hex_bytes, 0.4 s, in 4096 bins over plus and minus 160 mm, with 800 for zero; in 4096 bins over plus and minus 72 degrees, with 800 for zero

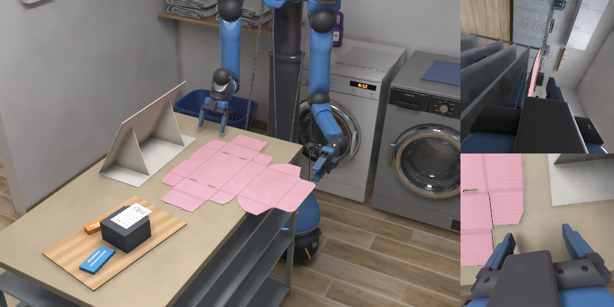R -91 1127 2066, -22 92 -32, -90 -7 42, 94. L 323 1151 1729, -52 10 -85, -5 -99 -9, 40. Base. Camera 1169, 0 52 85, 100 1 0

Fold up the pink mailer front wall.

8008008008008008000008087A7A6976D80A7FAAE2800800800
